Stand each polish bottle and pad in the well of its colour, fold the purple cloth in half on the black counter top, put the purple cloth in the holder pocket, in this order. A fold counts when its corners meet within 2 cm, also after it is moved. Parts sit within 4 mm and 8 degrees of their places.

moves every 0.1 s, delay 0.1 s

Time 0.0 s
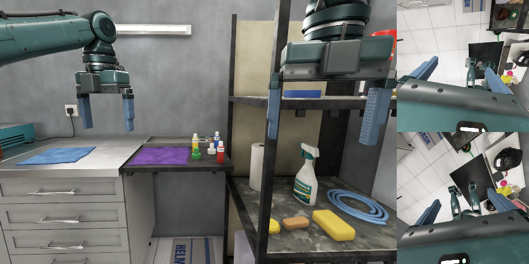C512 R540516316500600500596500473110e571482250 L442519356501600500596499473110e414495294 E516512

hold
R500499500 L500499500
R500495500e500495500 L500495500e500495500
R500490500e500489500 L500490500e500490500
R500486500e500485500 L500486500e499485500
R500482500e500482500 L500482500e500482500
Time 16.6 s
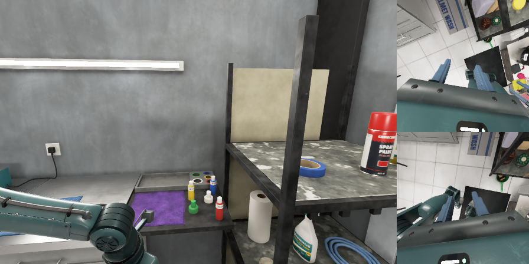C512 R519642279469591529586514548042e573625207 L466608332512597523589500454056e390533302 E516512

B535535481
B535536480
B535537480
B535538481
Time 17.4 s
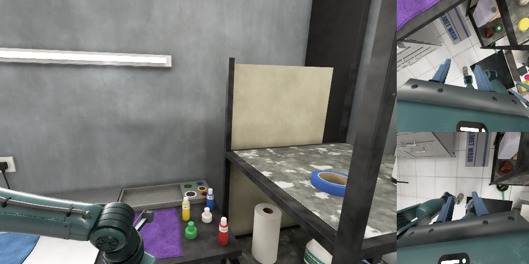C512 R519642279469591529586514548042e574625207 L467608332512597523589500454056e391533302 E516512

B531533483
B529531485
B527528486
B525525487
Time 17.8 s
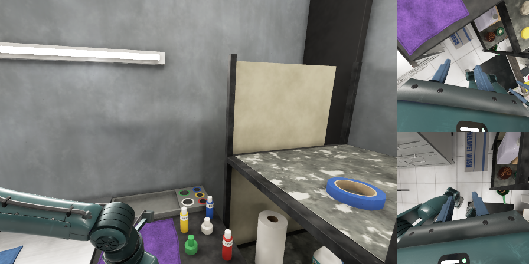C512 R519642279469591529586514548042e572625208 L467608332512597523589500454056e390533304 E516512

B522523488
B518520489
B515517491
B513513493
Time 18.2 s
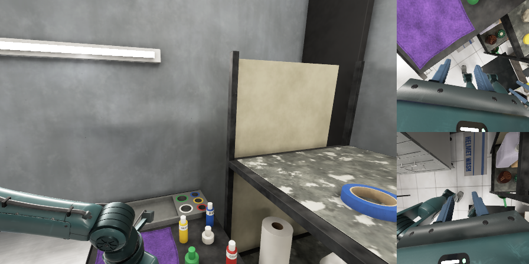C512 R519642279469591529586514548042e574625207 L467608332512597523589500454056e391533301 E516512

B510510495
B506506497
hold
B505504496
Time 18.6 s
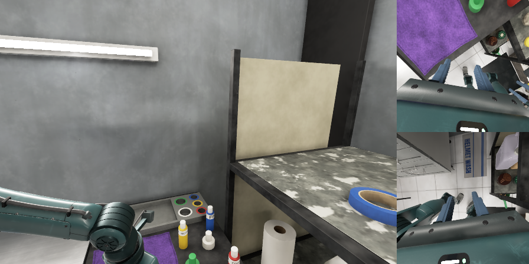C512 R519642279469591529586514548042e573625207 L467608332512597523589500454056e390533302 E516512

B514510489
B525517481
B534523474
B541528469
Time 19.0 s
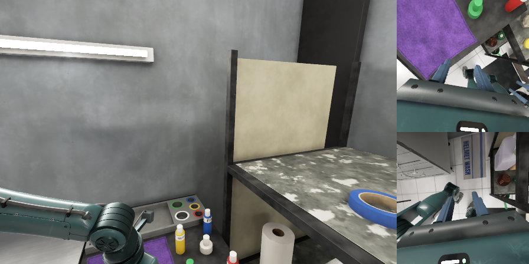C512 R519641279469590529586514549042e574625208 L467608332512597523589500454056e390533302 E516512

B544530466
B545530465
B543529467
B538526471
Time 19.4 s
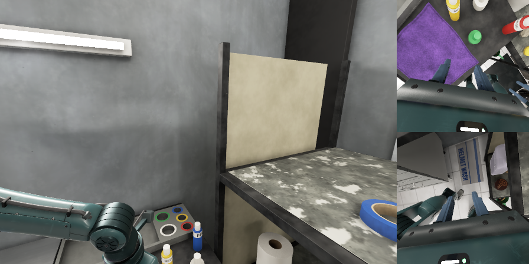C512 R519641279469591529586514548042e574625207 L467608332512597523589500454056e391533301 E516512

B530521476
B521514483
B510507492
hold
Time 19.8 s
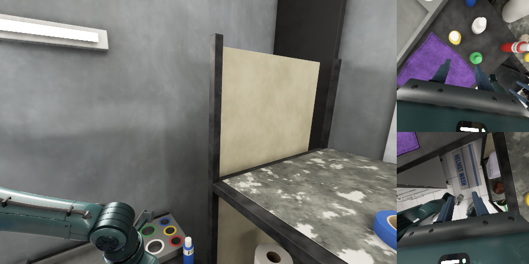C512 R519642279469591529586514548042e574625207 L467608332512597523589500454056e391533301 E516512

hold
hold
hold
hold
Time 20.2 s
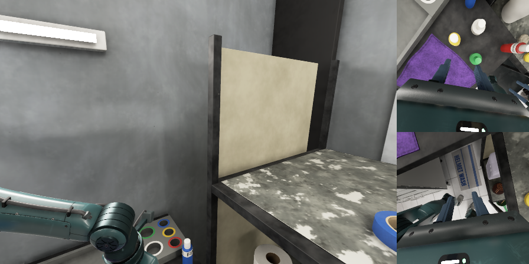C512 R519641279469591529586514548042e574625207 L467608332512597523589500454056e390533302 E516512

hold
hold
E500510
E499535
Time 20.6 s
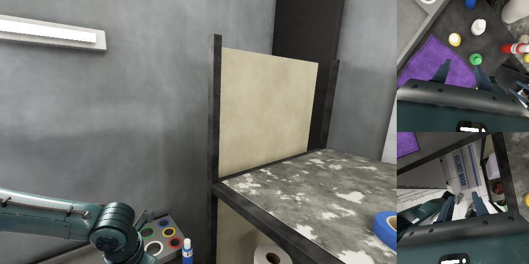C512 R519641279469591529586514548042e574625207 L467608332512597523589500454056e390533302 E516512

E498568
E496595
E496608
E496601
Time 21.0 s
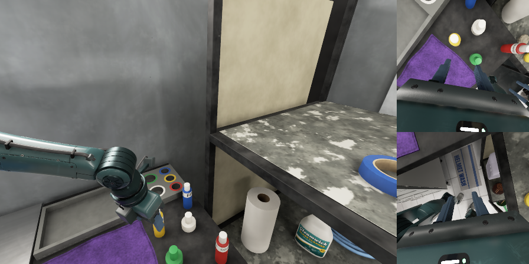C529 R518635280469591529586514549042e574618209 L465601333512597523589500455056e390526301 E516529

E497576
hold
hold
hold
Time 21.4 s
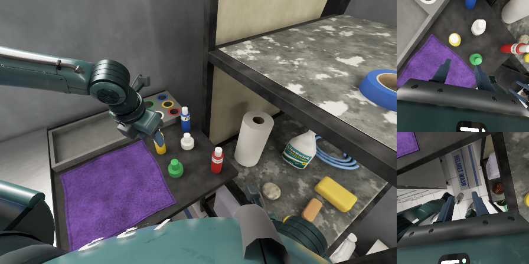C547 R518629284469591528585514550042e574612213 L464595336511597523590500456056e389520303 E515547

hold
hold
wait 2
L511501495500500500490e508501508
L522502490e516502516
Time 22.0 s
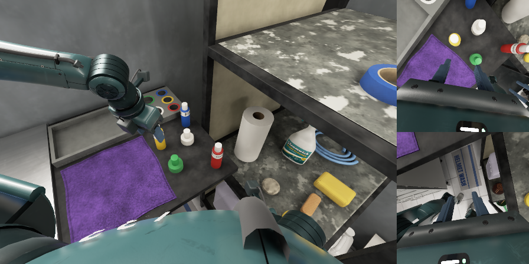C548 R518629284469591528585514550042e574612213 L464595336511597523590500456056e389520303 E515548

L528506488502499499500e521502520
L527511488504498498500e524502520
L519521492505498497500e518507516
L510529497504498497500
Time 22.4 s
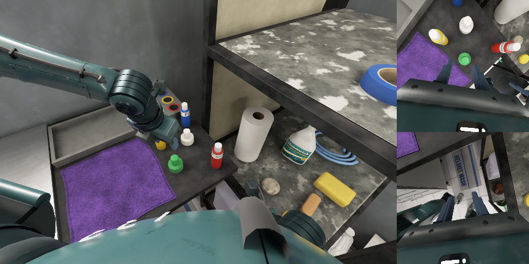C548 R518629284469591528585514550042e574612213 L476599331513595528590501457046e398521312 E515548

L504527499503499498500
L501520500
L500511501
L500505501
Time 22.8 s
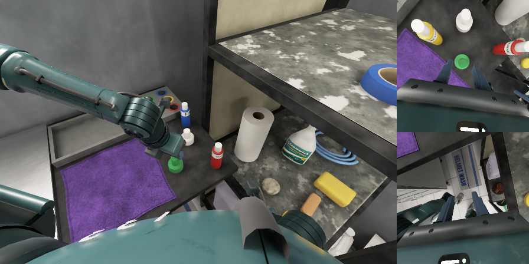C548 R518628284469591528585514550042e574612213 L478609331514594531591500459046e402526316 E515548

hold
hold
hold
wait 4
L501507501
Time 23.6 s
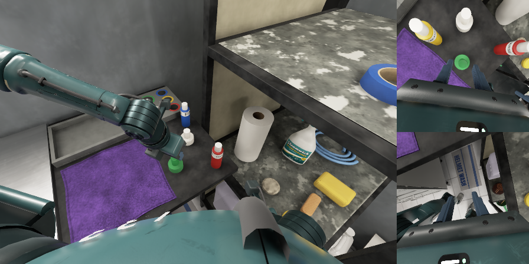C548 R518628284469591528585514550042e574612213 L478610331514594531591500459046e402527316 E515548

L502515502
L502520503e503517504
L502520503500500500492e502520503
L501516501
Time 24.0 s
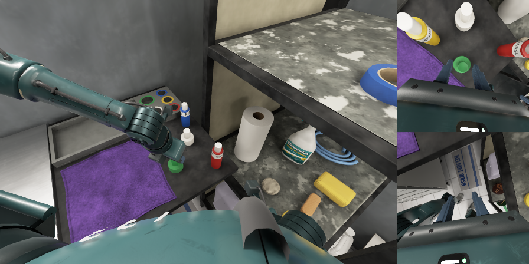C548 R518629284468591528585514550042e574612213 L479616332514594531591500459046e403532317 E515548

L500511501500500500477
L500506500
L500502500
L500501500
